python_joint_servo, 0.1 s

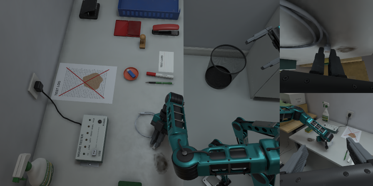R joints 58 31 -36 139 -108 66 4, 333 27 375, 28 90 -32, 95 -21 25, 94. L joints 68 53 -97 93 -124 110 -41, 386 429 27, -27 67 -69, -96 -17 21, 15. Torso joints 127. Camera 211 675 1096, 34 -29 -89, -65 -76 1
right.servo_j([1.014, 0.548, -0.628, 2.431, -1.886, 1.152, 0.077])
right.gripper.move(0.094)
left.servo_j([1.192, 0.933, -1.686, 1.619, -2.169, 1.912, -0.720])
left.gripper.move(0.015)
torso.move(0.127)

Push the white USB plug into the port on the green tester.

left.servo_j([1.176, 0.952, -1.678, 1.665, -2.198, 1.904, -0.618])
